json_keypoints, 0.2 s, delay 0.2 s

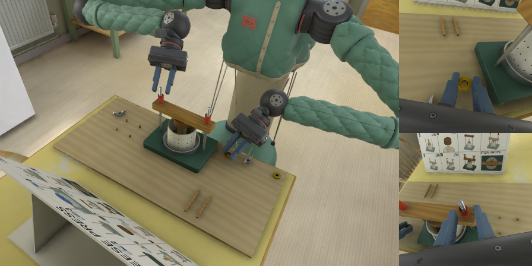R 702 -88 195, 76 27 -59, 34 -94 0, 29. L 683 155 48, 75 -28 -60, -34 -94 0, 23. Base. Camera 1281 328 704, -65 -31 -69, -50 86 9
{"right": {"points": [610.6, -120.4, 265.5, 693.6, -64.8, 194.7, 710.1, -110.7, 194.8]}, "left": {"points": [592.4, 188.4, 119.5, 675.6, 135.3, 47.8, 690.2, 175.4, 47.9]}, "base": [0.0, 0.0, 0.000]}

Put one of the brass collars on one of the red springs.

{"right": {"points": [597.1, -151.2, 242.6, 688.6, -118.0, 167.1, 692.1, -173.8, 167.5]}, "left": {"points": [578.1, 129.2, 177.5, 657.5, 71.6, 105.9, 673.1, 105.0, 105.9]}}
